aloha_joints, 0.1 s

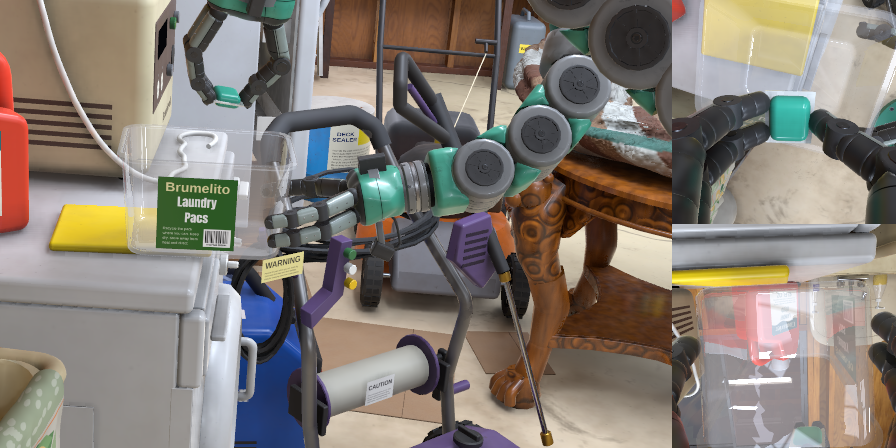R joints -5 11 20 36 -23 -21 -123, 728 -92 952, 94 26 -22, -27 96 0, 119, tips 0 -68 146, 12 67 147, -12 69 147. L joints -13 20 -4 0 5 36 45, 787 -51 1096, 23 -10 -97, -90 -41 -17, 25, tips 0 25 145, 12 -17 147, -12 -17 146. Camera 497 1088 1379, 13 -93 -34, -98 -17 9
[-0.228, 0.352, -0.062, -0.008, 0.085, 0.620, 0.785, 0.20, 0.000, 0.025, 0.145, 0.012, -0.017, 0.147, -0.012, -0.017, 0.146, -0.079, 0.184, 0.351, 0.629, -0.401, -0.369, -2.142, 0.95, 0.000, -0.068, 0.146, 0.012, 0.067, 0.147, -0.012, 0.069, 0.147]

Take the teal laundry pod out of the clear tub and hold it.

[-0.228, 0.352, -0.062, -0.009, 0.085, 0.621, 0.785, 0.08, 0.000, 0.019, 0.143, 0.012, -0.013, 0.145, -0.012, -0.015, 0.145, -0.090, 0.188, 0.357, 0.614, -0.414, -0.356, -2.124, 0.83, 0.000, -0.042, 0.150, 0.012, 0.043, 0.151, -0.012, 0.045, 0.151]
